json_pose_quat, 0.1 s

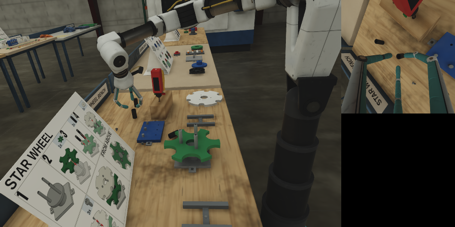R 639 -240 85, 8 -49 -87, -15 86 -49, 42, tips 0 -27 199, 24 14 200, -24 14 199. Base. Camera 265 684 515, 19 -87 -45, -98 -17 -9
{"arm": {"position": [0.639, -0.240, 0.085], "rotation": [0.022, -0.082, 0.964, -0.254], "gripper": 0.042, "thumb": [0.000, -0.027, 0.199], "index": [0.024, 0.014, 0.200], "middle": [-0.024, 0.014, 0.199]}, "base": [0.000, 0.000, 0.000]}

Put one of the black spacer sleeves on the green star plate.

{"arm": {"position": [0.639, -0.242, 0.080], "index": [0.023, 0.013, 0.199], "middle": [-0.023, 0.013, 0.199]}}
